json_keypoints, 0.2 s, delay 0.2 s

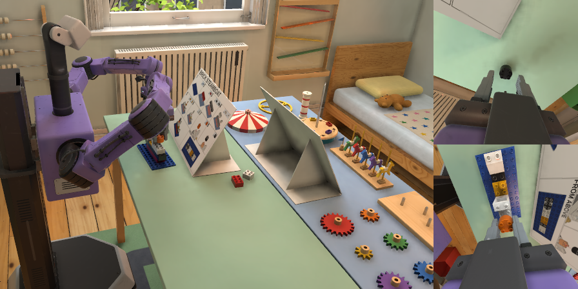R 377 -35 109, 0 0 -100, 100 7 0, 30. L 439 306 49, 0 0 -100, -95 -32 0, 50. Base. Camera 6 -1394 889, 35 79 -50, 93 -37 6
{"right": {"points": [376.7, -35.1, 229.4, 351.8, -37.2, 109.4, 401.9, -33.6, 109.4]}, "left": {"points": [438.8, 306.1, 168.5, 405.5, 294.7, 48.6, 472.1, 317.1, 48.5]}, "base": [0.0, 0.0, 0.000]}

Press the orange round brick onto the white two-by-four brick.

{"right": {"points": [375.9, -35.5, 217.6, 355.9, -37.2, 97.6, 396.2, -34.2, 97.6]}, "left": {"points": [438.8, 306.0, 168.6, 405.5, 294.6, 48.6, 472.1, 316.9, 48.5]}, "base": [0.2, 0.0, 0.000]}
